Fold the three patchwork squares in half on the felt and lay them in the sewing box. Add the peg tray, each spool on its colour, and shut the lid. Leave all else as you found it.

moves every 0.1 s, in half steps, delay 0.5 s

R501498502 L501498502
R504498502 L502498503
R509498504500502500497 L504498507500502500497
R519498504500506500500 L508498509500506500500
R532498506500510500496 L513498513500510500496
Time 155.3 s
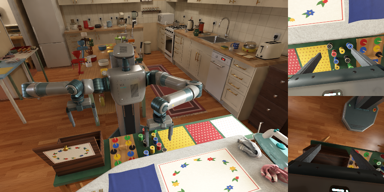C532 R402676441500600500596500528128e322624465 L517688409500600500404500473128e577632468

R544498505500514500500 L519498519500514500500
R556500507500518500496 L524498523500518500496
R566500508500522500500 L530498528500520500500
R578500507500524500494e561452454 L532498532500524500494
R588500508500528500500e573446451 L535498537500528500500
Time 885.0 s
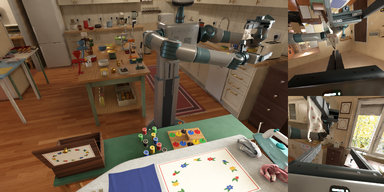C532 R672580487581500558558499419126e533564453 L645546489419500441559500419002e732591592

R484478538500498500488e496486500
R490468530e501480502
R494462525500498500489e504478502
R496458519500500500500e502472503
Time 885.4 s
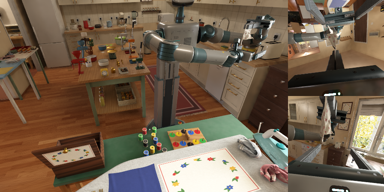C532 R668580496581500558558499419126e529565452 L645546489419500441559500419002e732591592

R495460515500500500488e502472503
R495462510e500470504
R496466505502500499488e502478503
R497470502
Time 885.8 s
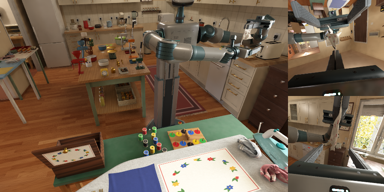C532 R666576502581500558558499419100e527564451 L645546489419500441559500419002e732591592

R497472502500500500494
R497478502
R497482502
hold
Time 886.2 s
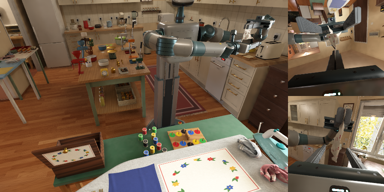C532 R666570504581500558558500419076e527559452 L645546489419500441559500419002e732591592

hold
hold
hold
R497498502499500498485
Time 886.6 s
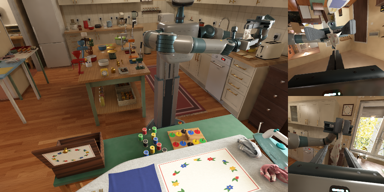C532 R666566504581500558558500419070e527555452 L645546489419500441559500419002e732591592

hold
hold
hold
R497498502500500500485
hold
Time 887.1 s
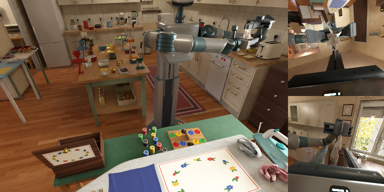C532 R666565504581500558558500419070e527554453 L645546489419500441559500419002e732591592

R495498503500500500488
hold
R497498502500500500492
R497498502
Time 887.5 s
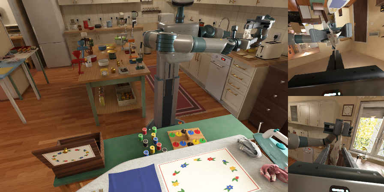C532 R666565504581500558558499419042e527555453 L645546489419500441559500419002e732591592

hold
hold
hold
hold
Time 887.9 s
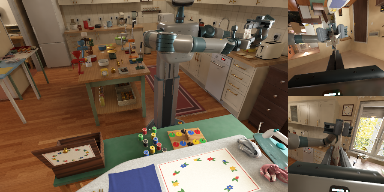C532 R666565504581500558558499419020e527555453 L645546489419500441559500419002e732591592

R497498502500500500497
hold
R497498502500500500497
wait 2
R497498502500500500497
hold
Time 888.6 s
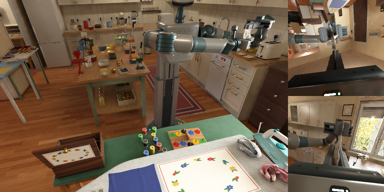C532 R666565504581500558558499419017e527555453 L645546489419500441559500419002e732591592

hold
R497498502500500500497
hold
R497496502500500500497
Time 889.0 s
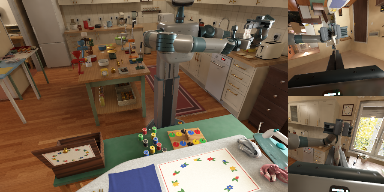C532 R666565504581500558558500419014e527555453 L645546489419500441559500419002e732591592

hold
hold
hold
hold
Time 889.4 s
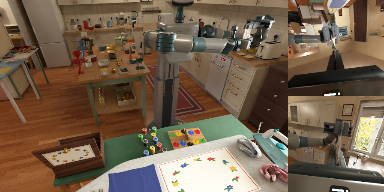C532 R666565504581500558558500419005e527555453 L645546489419500441559500419002e732591592

R497498502499500498507
hold
hold
hold
hold
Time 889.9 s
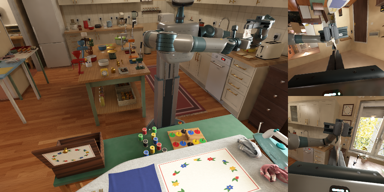C532 R666565504581500558558500419002e527554453 L645546489419500441559500419002e732591592

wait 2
L497494502
L497490502
L497486502
L497486502
L497486502
L497486502
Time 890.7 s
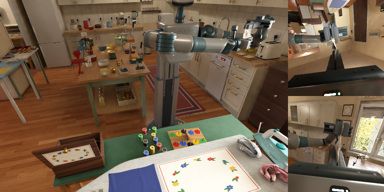C532 R666565504581500558558499419002e527555453 L645546489419500441559500419002e732591592

L497488502
R497500502502500499500
hold
hold
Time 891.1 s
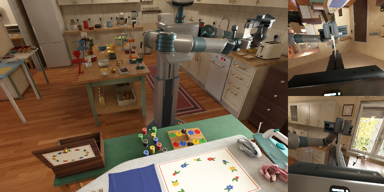C532 R666565504581500558558499419002e527555453 L645544489419500441559500419002e732590592

L497492502
L497488502
L497484502
L497484502
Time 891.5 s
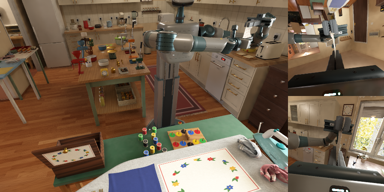C532 R666565504581501558558499419002e527554453 L645543489419500441559500419002e733589591

L497482502
L497482502
hold
hold
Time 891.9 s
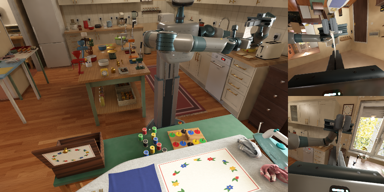C532 R666565504581501558558499419002e527554453 L645542489419500441559500419002e733589591

hold
hold
L497490502
L497486502
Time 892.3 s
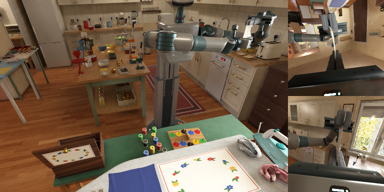C532 R666565504581501558558499419002e527553453 L645540489419500441559500419002e733588589

L497484502
L497484502
L495482503
L496482505
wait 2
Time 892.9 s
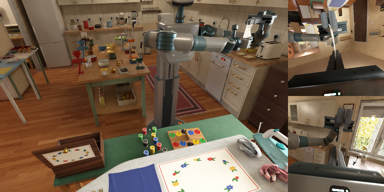C532 R666565504581501558558499419002e527553453 L645539489419500441559500419002e733588589

L497492502
hold
hold
L497496502
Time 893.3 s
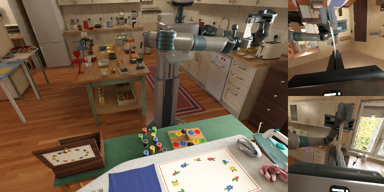C532 R666565504581501558558499419002e527553453 L645538489419500441559500419002e733587588

L497498502
hold
L497500502
hold
hold
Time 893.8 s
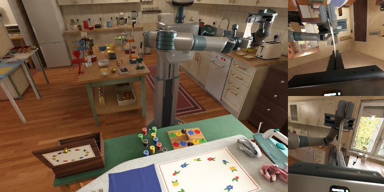C532 R666565504581501558558499419002e527553453 L645537489419500441559500419002e733587588

hold
hold
R495502503502500499510
R495502503502500499507
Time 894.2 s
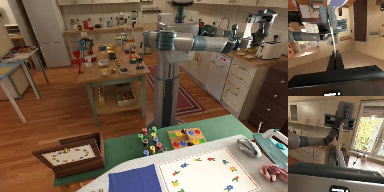C532 R666565504581501558558499419002e527553453 L645538489419500441559500419002e733587588

hold
R497496502
R497496502501500497500
hold
hold
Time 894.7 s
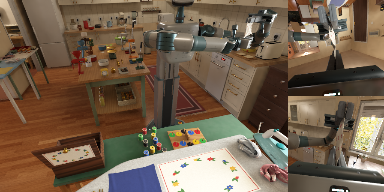C532 R666565504581501558558499419012e527553453 L645537489419500441559500419002e733587588

hold
hold
hold
hold
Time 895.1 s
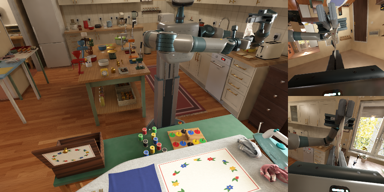C532 R666565504581500558558500419008e527554453 L645537489419499441559500419002e733588588

hold
hold
hold
hold
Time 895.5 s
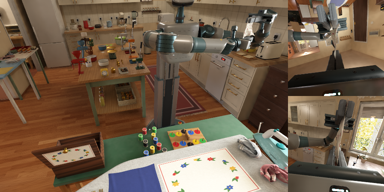C532 R666565504581499558558499419008e527555452 L645538489419500441559500419002e733588588

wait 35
R497498502500500500522
hold
hold
hold
R495498503500500500530
R493498507
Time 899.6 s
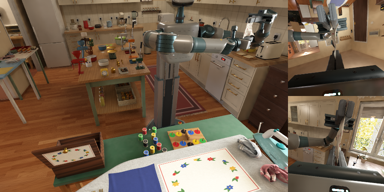C532 R666565504581499558558499419008e527555452 L645538489419500441559500419002e733588588

R487498513500500500531
R479498516
R471498518500500500529
R465498523
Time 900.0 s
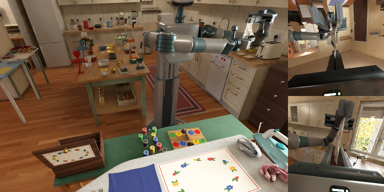C532 R666565504581500558558500419030e527555453 L645538489419500441559500419002e733588588

R459498526500500500508
R461498527
R466498521
R478498514
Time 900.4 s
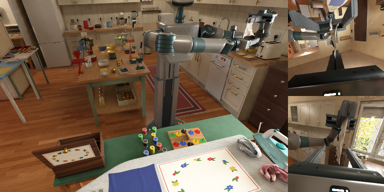C532 R665565505581500558558500419090e526555452 L645538489419500441559500419002e733588588

hold
hold
hold
hold
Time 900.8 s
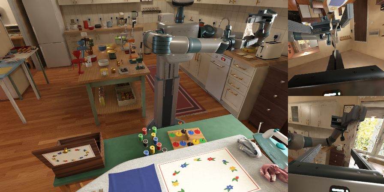C532 R659565509581500558558500419126e521557452 L645538489419500441559500419002e733588588

R495498503
hold
hold
hold
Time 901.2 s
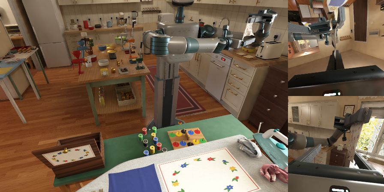C532 R657565510581500558558500419126e519557451 L645538489419500441559500419002e733588588

hold
R496496500502500496500
R494494499505500492500
R491490496509500485500
R487486494515500479500
R482484490520500471500
R480480487524500466500e499648503
R479478485526500462500e506660513
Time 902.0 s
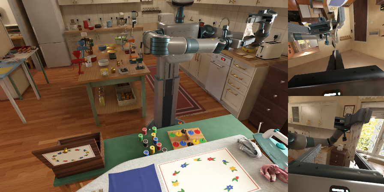C532 R657565510581499558558500419126e519558451 L645538489419500441559500419002e733588588

R479478485527500461500e512660523
R480478487527500461500e520656532
R480478487527500461500e524642537
R480480487524500463500e528626541
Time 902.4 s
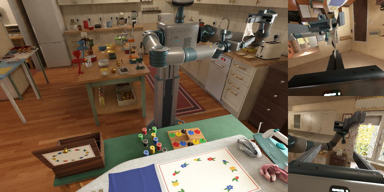C532 R655563509580484558558500419126e518571450 L645538489419500441559500419002e733588588

R480480487524500466500
R480482487523500469500
R483482487523500469500
R483482487523500469500
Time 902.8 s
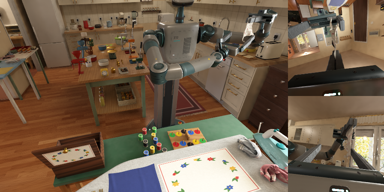C532 R652560506574460553558500419126e519597453 L645538489419500441559500419002e733588588

R484482489521500470500
R486486492515500479500
hold
hold
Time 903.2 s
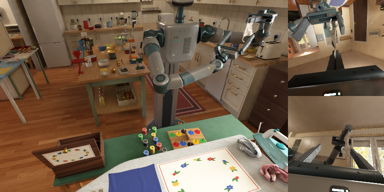C532 R650557504565440547558500419126e523616459 L645538489419500441559500419002e733588588

hold
hold
hold
hold
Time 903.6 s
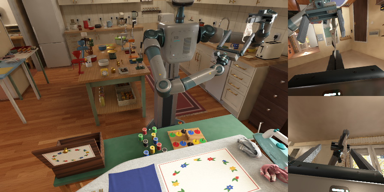C532 R648555502555427540558500419126e529629467 L645538489419500441559500419002e733588588

hold
R498498504
R498498504
hold
R498498504
hold
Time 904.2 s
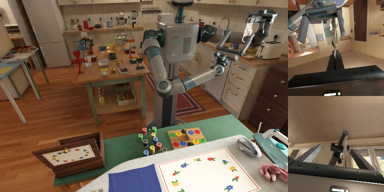C532 R647555501554426539558500419126e529630468 L645538489419500441559500419002e733588588

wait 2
R492492498507500489500
R487488494513500480500e531534530
R485484491519500474500
R484482489521500470500
R481482488523500469500
R480480487524500466500
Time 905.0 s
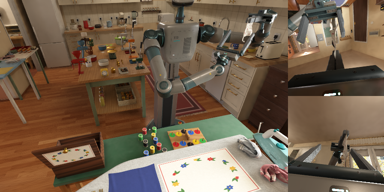C532 R648555502554426539558500419126e530630468 L645538489419500441559500419002e733588588

R480478487526500462500
R479476485527500461500e576536568
R479476485527500461500
R479476485527500461500
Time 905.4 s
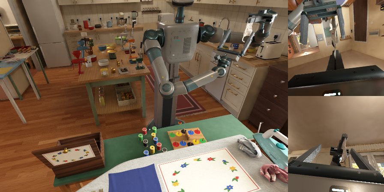C532 R646552500543415531558500419126e535636474 L645538489419500441559500419002e733588588

R479478485525500465500
R481482488523500469500
R483486492517500475500
R488490496513500483500
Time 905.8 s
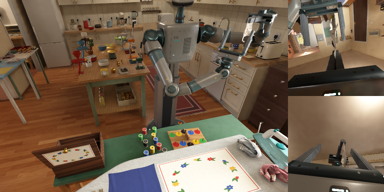C532 R643549497524405518558499419126e546644485 L645538489419500441559500419002e733588588

hold
R493496500504500495500
R494496502
hold
